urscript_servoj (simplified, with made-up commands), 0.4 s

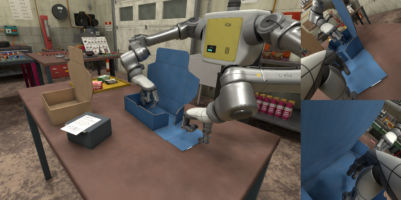R joints 64 40 -68 99 100 -59 -46, 577 -17 44, -1 1 -100, -30 95 1, 40, tips 14 23 134, 25 79 135, 7 79 135, -11 44 71. L joints 37 64 -41 100 111 -63 -61, 574 284 32, -1 -15 -99, -4 99 -15, 28, tips 15 -20 122, 17 -81 124, 7 -47 81, -11 -44 71. Torso joints 701. Base. Camera 989 640 383, -50 -78 -38, -84 54 1
right: servoj([1.1255, 0.7016, -1.1835, 1.7284, 1.7519, -1.0382, -0.8000])
right: rq_move(157)
right: set_thumb([0.014, 0.023, 0.134])
right: set_index([0.025, 0.079, 0.135])
right: set_middle([0.007, 0.079, 0.135])
right: set_ring([-0.011, 0.044, 0.071])
left: servoj([0.6538, 1.1193, -0.7238, 1.7416, 1.9432, -1.1058, -1.0621])
left: rq_move(186)
left: set_thumb([0.015, -0.020, 0.122])
left: set_index([0.017, -0.081, 0.124])
left: set_middle([0.007, -0.047, 0.081])
left: set_ring([-0.011, -0.044, 0.071])
set_torso([0.701])
set_base([0.000, 0.000, 0.0000])

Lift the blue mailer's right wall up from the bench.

right: servoj([1.1254, 0.7028, -1.1833, 1.7295, 1.7507, -1.0370, -0.7993])
right: rq_move(156)
right: set_index([0.025, 0.078, 0.135])
right: set_middle([0.007, 0.079, 0.136])
right: set_ring([-0.011, 0.044, 0.072])
left: servoj([0.6529, 1.1187, -0.7257, 1.7374, 1.9394, -1.1077, -1.0666])
left: set_thumb([0.015, -0.021, 0.122])
left: set_index([0.016, -0.081, 0.124])
left: set_middle([0.007, -0.047, 0.080])
